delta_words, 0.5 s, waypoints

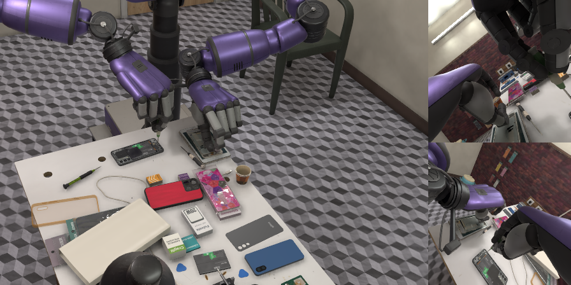R -99 1007 1300, 11 99 -7, 81 -13 -58, 0, tips 28 72 217, 42 92 220, 10 89 218, -18 75 98, -39 73 89. L 93 1067 1246, 25 78 -57, -31 62 72, 12, tips 29 -54 196, 30 -110 198, 11 -76 130, -17 -70 116, -37 -69 104. Camera 1126, 5 64 77, 100 -8 0

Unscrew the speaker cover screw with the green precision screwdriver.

R right 2 down 2 cw 33t500508498i498493498m500497499r499500500l501500500 L left 1 close 1t500500500i500500500m500500500r500500500l500500499
